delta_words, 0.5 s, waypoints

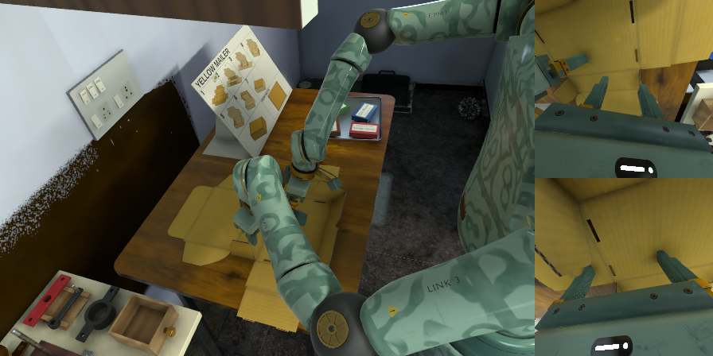R -14 713 627, -20 98 7, -32 0 -95, 109. L -93 631 481, -10 97 20, -68 8 -73, 53. Base. Camera 730, -9 70 71, 99 13 0

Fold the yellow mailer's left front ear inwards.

R down 14 tipaway 0 open 1 L right 29 down 3 near 33 tipnear 4 cw 21 tipleft 1 open 4 B500500500
